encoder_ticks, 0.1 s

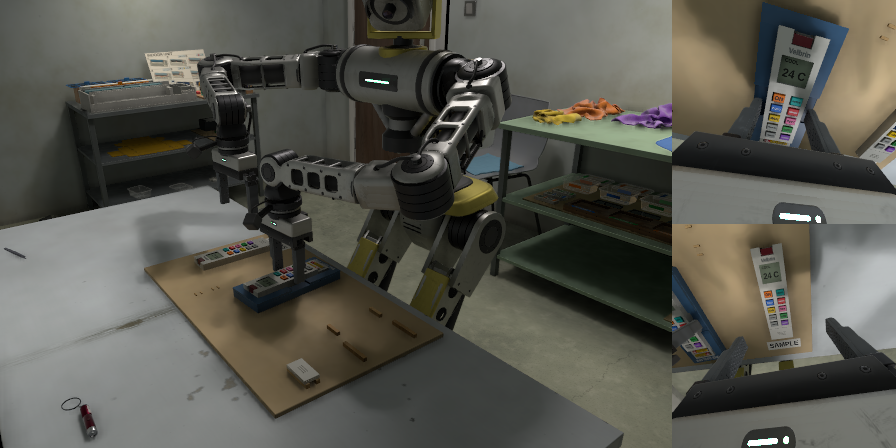R joints 88 47 -98 119 -95 83 -110, 374 -163 837, 0 0 -100, 4 -100 0, 110. L joints 68 24 -87 102 -111 88 81, 386 47 761, -1 0 -100, 4 -100 0, 60. Torso joints 339. Base. Camera 895 872 1250, -56 -74 -38, -79 61 -2
3054,2587,937,3400,962,2992,791,110,2818,2318,1055,3207,785,3053,2964,60,339,0,0,2048

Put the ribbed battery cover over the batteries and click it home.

3054,2586,936,3400,962,2992,791,110,2819,2318,1057,3209,787,3056,2965,60,339,0,0,2048
